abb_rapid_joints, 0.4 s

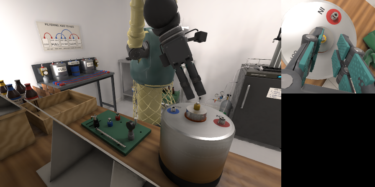R joints 145 4 -10 94 39 -44 84, 854 -269 1089, 30 36 -88, 84 -54 6, 27. Torso joints 608. Camera 1137 -521 1219, -88 28 -38, 31 95 -1
MoveAbsJ [145.5,4.4,-10.1,93.5,39.3,-44.4,84.4], vmax, fine, tool0;
g_MoveTo 26.7;
Set_torso [608.3];

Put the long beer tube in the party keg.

MoveAbsJ [146.7,7.9,-11.5,93.6,25.0,-51.7,66.0], vmax, fine, tool0;
